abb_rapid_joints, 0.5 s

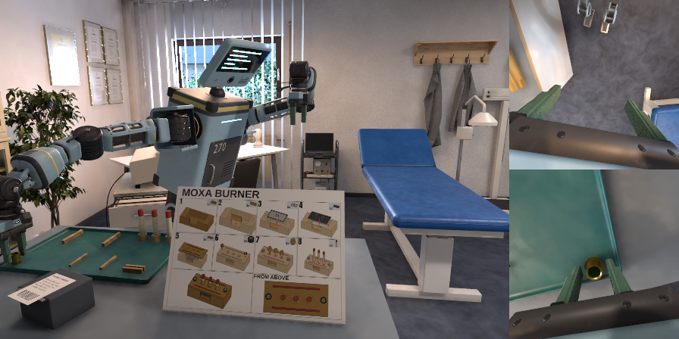R joints 111 122 -121 41 -71 71 -97, -118 -843 32, -1 0 -100, 23 -97 0, 41. L joints 121 18 -69 91 105 -114 79, 428 60 373, 0 0 -100, 0 100 0, 110. Torso joints 477. Base. Camera 1009 -1420 512, -46 86 -21, 88 47 -1
T_ROB_R: MoveAbsJ [111.0,122.0,-121.0,40.6,-70.6,70.7,-97.3], vmax, fine, tool0;
T_ROB_R: g_MoveTo 41.4;
T_ROB_L: MoveAbsJ [120.6,17.7,-68.7,91.3,105.2,-114.5,79.4], vmax, fine, tool0;
T_ROB_L: g_MoveTo 110.0;
Set_torso [477.4];
Set_base [0.0,0.0,0.0];

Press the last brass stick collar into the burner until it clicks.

T_ROB_R: MoveAbsJ [110.9,122.0,-120.9,40.7,-70.6,70.7,-97.3], vmax, fine, tool0;
T_ROB_R: g_MoveTo 16.7;
Set_base [0.1,0.0,0.0];
